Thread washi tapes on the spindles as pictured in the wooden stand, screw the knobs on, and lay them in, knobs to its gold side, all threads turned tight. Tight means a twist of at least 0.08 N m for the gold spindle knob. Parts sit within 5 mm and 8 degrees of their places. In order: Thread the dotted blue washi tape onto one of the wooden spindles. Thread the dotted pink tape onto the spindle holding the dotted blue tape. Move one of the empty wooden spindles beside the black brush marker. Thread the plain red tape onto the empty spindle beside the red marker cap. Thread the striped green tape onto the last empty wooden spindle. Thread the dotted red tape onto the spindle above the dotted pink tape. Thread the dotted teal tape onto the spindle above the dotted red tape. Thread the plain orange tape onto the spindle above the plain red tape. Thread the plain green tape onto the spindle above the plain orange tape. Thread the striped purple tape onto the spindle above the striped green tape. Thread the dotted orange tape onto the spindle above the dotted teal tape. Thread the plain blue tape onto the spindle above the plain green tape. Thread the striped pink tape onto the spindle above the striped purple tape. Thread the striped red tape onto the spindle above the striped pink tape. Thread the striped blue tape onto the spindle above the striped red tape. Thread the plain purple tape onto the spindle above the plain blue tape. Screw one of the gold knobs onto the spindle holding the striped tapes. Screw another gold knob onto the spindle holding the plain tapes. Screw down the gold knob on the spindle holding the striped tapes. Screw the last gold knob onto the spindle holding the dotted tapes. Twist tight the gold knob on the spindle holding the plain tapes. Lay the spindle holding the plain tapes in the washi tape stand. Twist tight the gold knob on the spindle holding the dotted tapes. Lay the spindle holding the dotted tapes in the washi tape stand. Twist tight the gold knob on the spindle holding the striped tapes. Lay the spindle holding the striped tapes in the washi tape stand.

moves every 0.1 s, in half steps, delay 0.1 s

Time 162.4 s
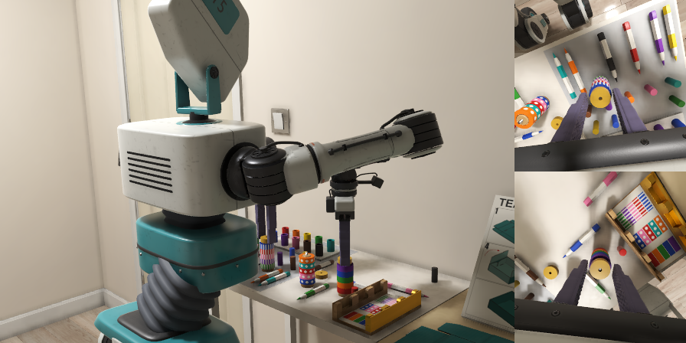C511 R554629599500600499497499400045e581539533 L505629649500600500443500582046e438562682

R500500500500398500500 L500500500500396500500
R500502500500396500500e500500500 L500500500500396500500
R500502500500396500500 L500500500501396502500
R500500500500398500500 L500500500501398502500
R500500500500398500500 L500500500500398500500
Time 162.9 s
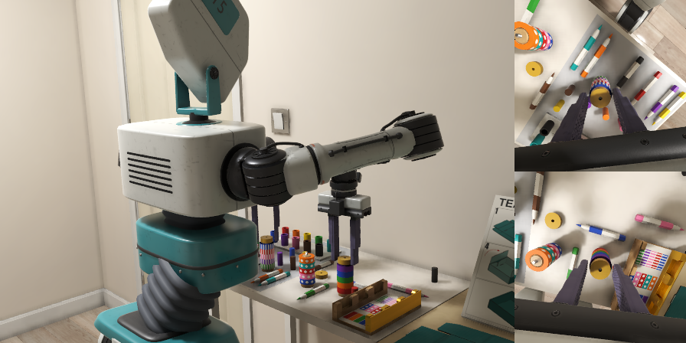C511 R554629600500600500588500452045e581541533 L505629649500600500401500486046e438564682

R500500500500404500500 L500500500500404500500
R500500500500440500500 L498500501500440500500
L500500500500480500500
hold
hold
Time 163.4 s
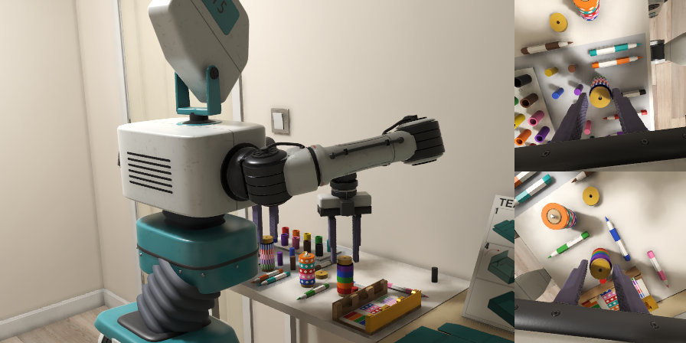C511 R554629600500600500600500506045e582543532 L505629649500600500424500435046e438566682

R500500500500500500479 L500500500500500500478
hold
hold
hold
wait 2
L500502500
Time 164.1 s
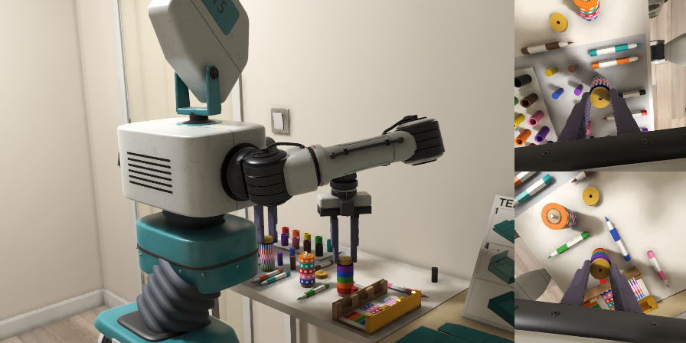C511 R554629600500600500600500506034e582543532 L505629649500600500424500435035e438566682

R500506500e499496503 L500508500
R500512500500508500500 L500512500500508500500
R500512500500544500500 L500514500500544500500
R500512500500582500500 L500514500500584500500e497496502
R500512500500600500500 L500514500500602500500e497494502
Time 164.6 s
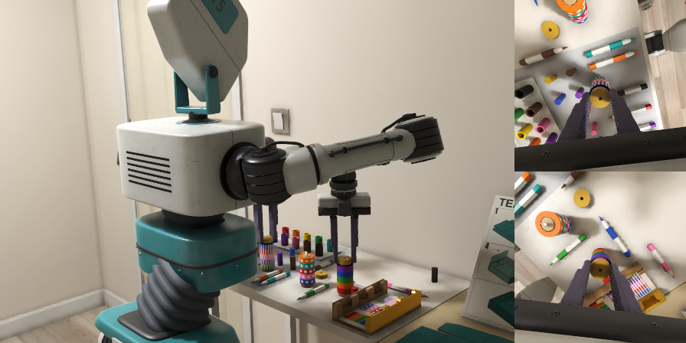C511 R554629600501600500596500473034e581542533 L505629648500600501407500464035e438565682

R500512500500604500500 L500514500500604500500e498496501
R502512499498604501500 L500514500500604500500
R502512499499604503500e498494504 L500514500498604501500
R499512498500604500500e498492504 L500514500498604501500
R499512498500604500500 L500514500500606500500
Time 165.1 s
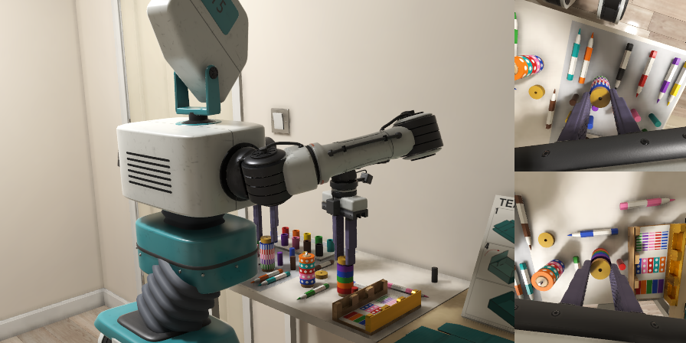C511 R554629600501600500531500405034e581540533 L505629649500600500418500558035e438563682

R500512500498604501500 L500514500500606500500
R500512500499606503500 L500514500498604501500
R499512498500606500500e500496500 L498514501498604501500
R499512498500604500500e500496500 L498514501498604501500
R500512500499604503500e499498503 L498514501500606500500
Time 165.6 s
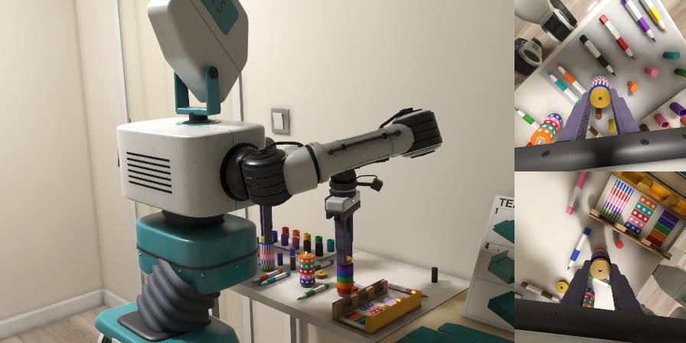C511 R554629600501600500437500423034e581539534 L505629649501600500504500600035e438562682

R500512500499604503500e500498500 L500514500500606500500
R499512498500604500500e498494501 L500514500501604502500
R499512498500604500500 L500514500501604502500
R500512500501604502500 L498514501498604501500
R500512500501604502500 L498514501498604501500e500494500
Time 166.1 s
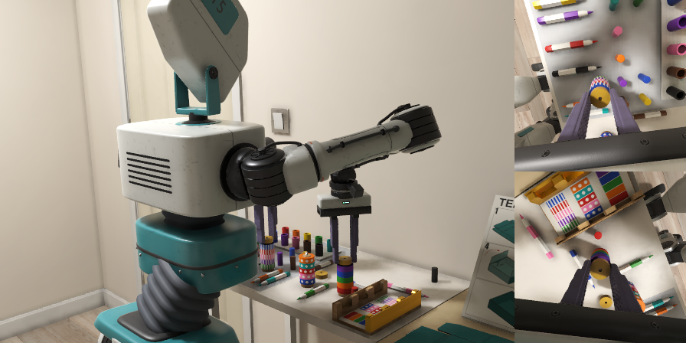C511 R554630600500600500400500501034e580537534 L505629648500600500581500559035e438561682

R500512500500604500500 L498514501501606502500
R500512500498604501500 L500514500501606502500
R500512500499606503500e498494504 L498514501500604500500
R500512500501606502500e496490505 L498514501498604501500
R499512498500604500500e496492505 L500514500499604503500
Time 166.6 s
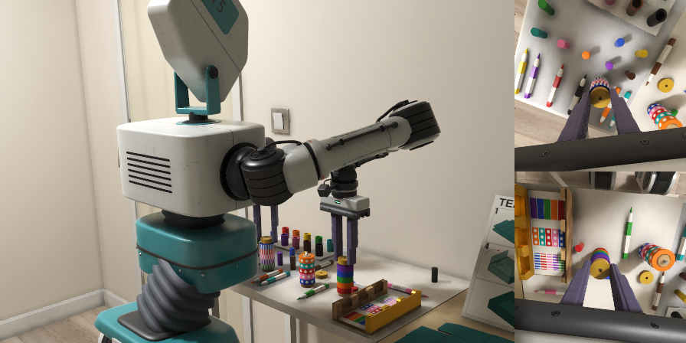C511 R554630600500600500447500584034e580535534 L505629649500600500593500464035e438559683

R500512500500604500500e498494504 L500514500501606502500
R500512500501604502500e498494504 L498514501500606500500
R500512500501604502500 L498514501500604500500
R500512500500604500500 L498514501500604500500
R500512500500598500500 L498512501501598502500
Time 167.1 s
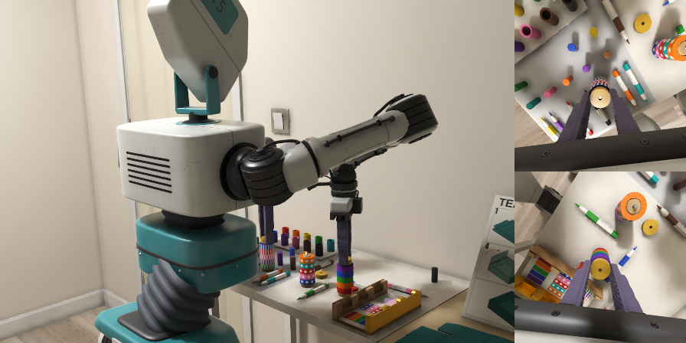C511 R554630600501600500550499587034e578531536 L505629648501600500510500401035e438558683

R500506500501560502500 L498508501499560503500
R500502500501520502500 L498502501499522503500
R500500500500504500500
hold
hold
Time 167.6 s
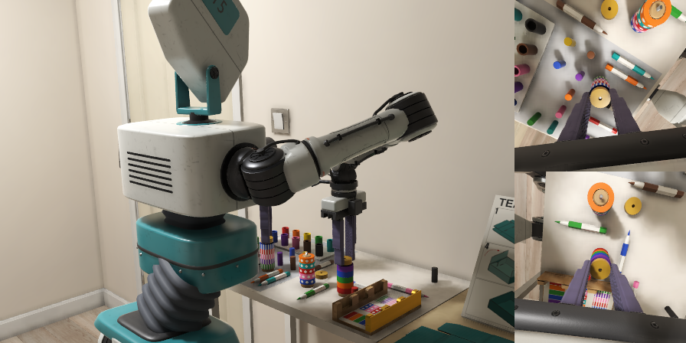C511 R554630599500600500571499570034e578531535 L505629649500600500483500401035e438557683

R500500500500500500511 L500502500500500500511
hold
hold
hold
hold
L500500500
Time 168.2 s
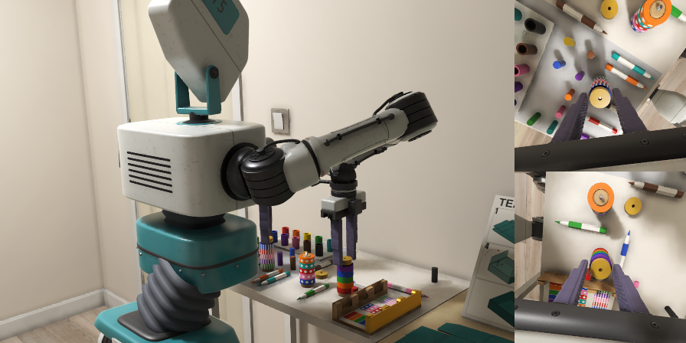C511 R554629600500600500571500570045e578530535 L505630649500600500483500401046e438557683

R500502500500476500500 L500500500500476500500
R500502500500434500500 L500500500500434500500
R500500500500406500500e502506496 L500500500500406500500e500498500
R500498500500398500500 L500500500500396500500
R500500500500398500500 L500498500500396500500
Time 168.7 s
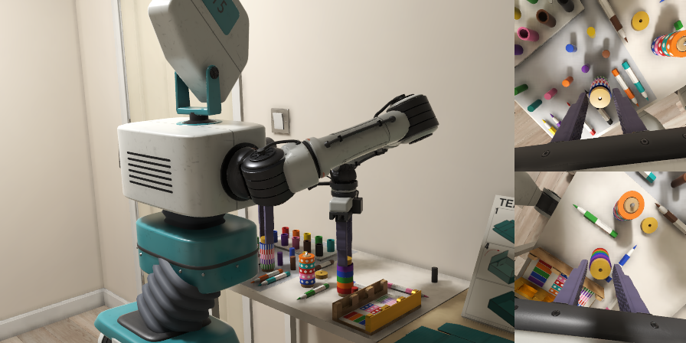C511 R554629600500600500516500599045e579532535 L505629649500600500545500411046e438558683

R500500500500398500500 L500500500500396500500
R500500500500396500500 L500500500500396500500
R500500500500396500500e502506499 L500500500500398500500
R500500500500398500500 L500500500500398500500
R500500500500398500500 L500500500500396500500e500498500
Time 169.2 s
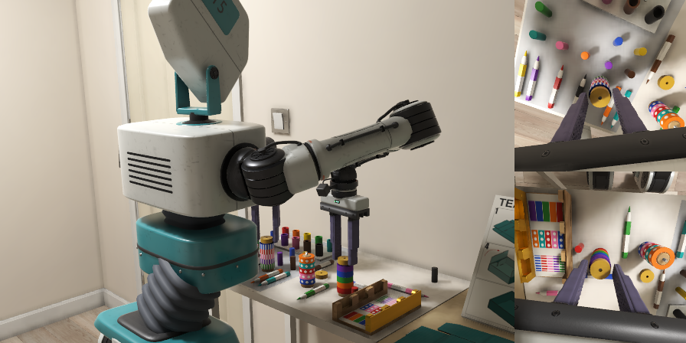C511 R554629600500600500426500568045e580535534 L505629649500600500599500489046e438559683

R500500500500396500500 L500500500500396500500
R500498500500396500500 L500500500500396500500
R500500500500398500500 L500500500500396500500
R500500500500398500500e502504499 L500500500500398500500
R500500500500398500500 L500500500500398500500
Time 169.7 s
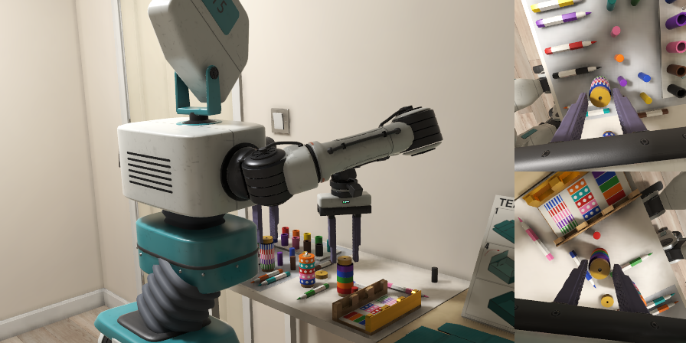C511 R554629600500600500401500485045e580538533 L505629649500600500570500571046e438560683

R500500500500396500500 L500500500500396500500
R500500500500396500500 L500500500500396500500e500500500
R500498500500398500500 L500500500500396500500
R500498500500422500500e500500500 L500498500500396500500
R500500500500462500500 L500500500500398500500
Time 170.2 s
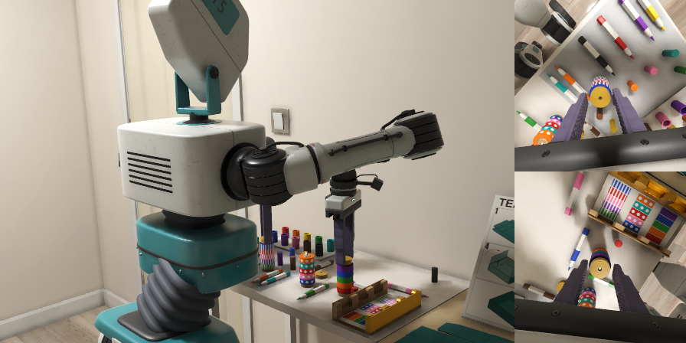C511 R554629599500600500461500408045e581539533 L505629649500600500469500595046e438560682

L500500500500398500500
L500500500500396500500
L500500500502396499500
L500500500501396502500e504498500
L500500500500396500500
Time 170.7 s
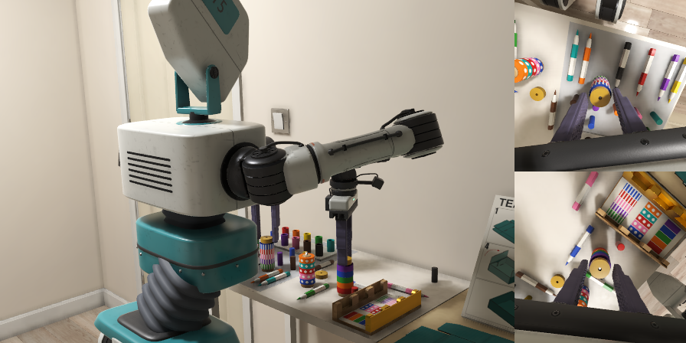C511 R554629599500600500465500406045e581539533 L505629649500600500403500525046e438562682

L500498500500398500500
L500498500500398500500
L500500500500396500500
L500500500500420500500
L500500500500462500500
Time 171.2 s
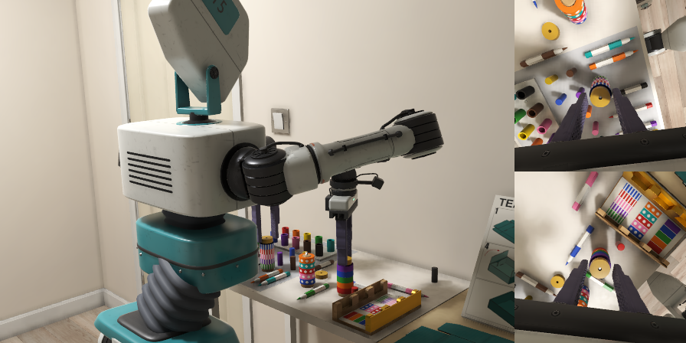C511 R554629599500600500465500406045e581539533 L505629649500600500418500442046e438563682

hold
hold
R500500500500500500479 L500500500500502500478
hold
hold
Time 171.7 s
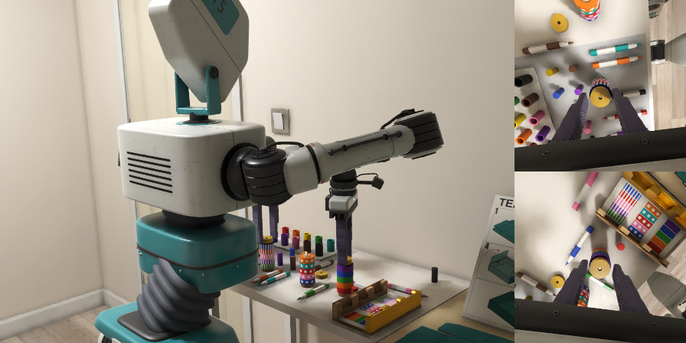C511 R554629599500600500465500406045e581539533 L505629649500600500424500435046e438563682

hold
hold
hold
R500502500 L500502500
R500514500 L500514500
R500524500500508500500 L500524500500508500500
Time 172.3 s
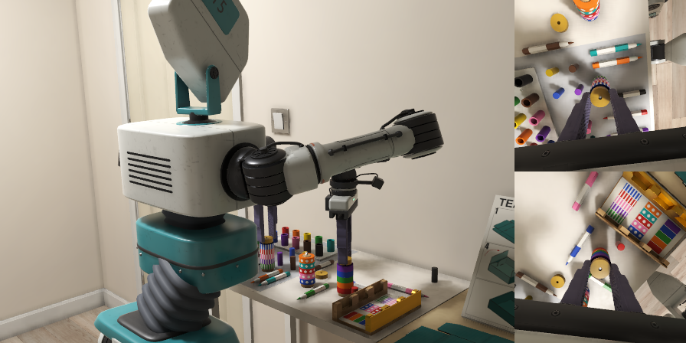C511 R554629600500600500465500406035e581539533 L505629649500600500424501435035e438563682

R502526499498542501500 L500526500498546501500
R501526497498580501500 L498526501499586503500e500500500
R501524497498598501500 L498524501499604503500e498498501
R501522497499602503500 L500522500501608502500e497500502
R501522497499602503500 L498520501500610500500e496500500
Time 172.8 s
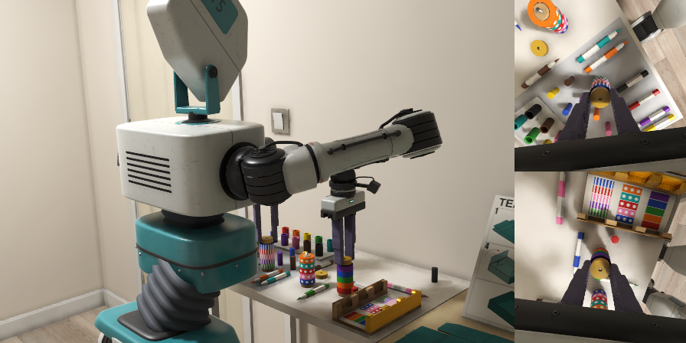C511 R554629600501600500418501443035e581539534 L505629649501600501400501495035e438562682

R501520497498602501500 L498520501498610501500
R501520497498602501500e497496506 L498520501499608503500
R501520497498602501500 L500520500499608503500
R501520497499602503500 L500520500499610503500
R501520497499602503500 L498520501498610501500
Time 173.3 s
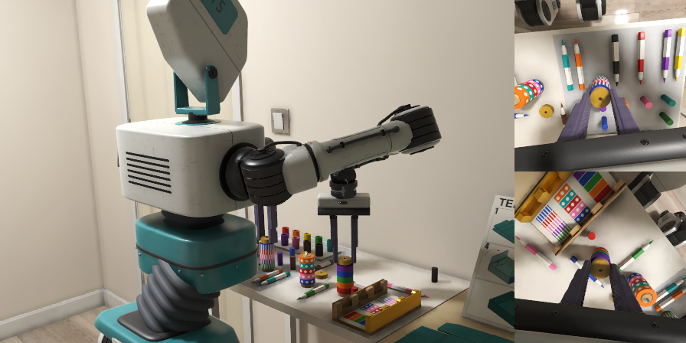C511 R554630600501600501407500536034e580537534 L505629648501600500445500583035e438561682

R499520498499602503500 L498520501498608501500e500494500
R499520498498602501500 L498520501498608501500
R499520498499602503500e497494506 L500520500501610502500
R499520498499602503500 L500520500501610502500
R499520498499602503500 L500520500499608503500
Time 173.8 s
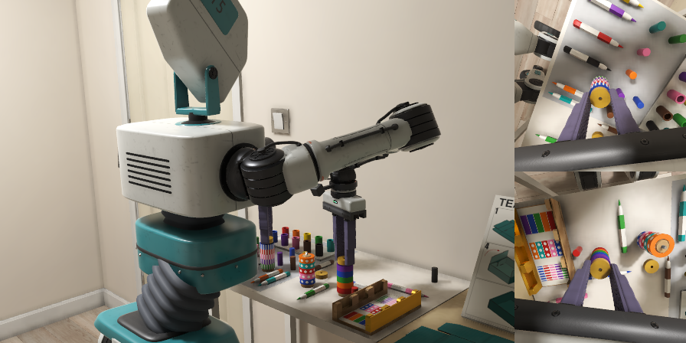C511 R554630600501600501476499597034e579535535 L505630648501600500544499590035e438559683

R499520498499604503500 L498520501498608501500
R501520497499604503500 L498520501498610501500
R500520496497596502500 L498520501499610503500
R500520496497560502500 L500520500501608502500e506498499
R500520496498522501500 L498520501501608502500e504496500
